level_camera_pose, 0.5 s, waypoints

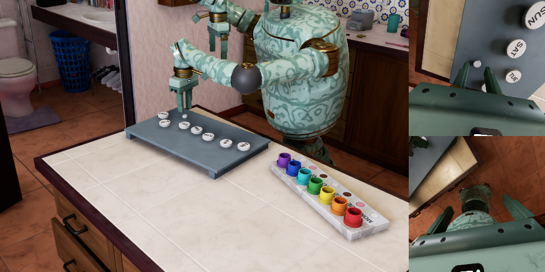R 48 477 1692, 0 100 0, -34 0 94, 110. L -77 626 1503, 0 100 1, -60 1 -80, 34. Base. Camera 701, 0 44 90, 100 1 0
R512619673500600500466500594110 L481657626500600501440501420034 B500500500

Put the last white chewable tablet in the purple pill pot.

L481663626500600501440501420034
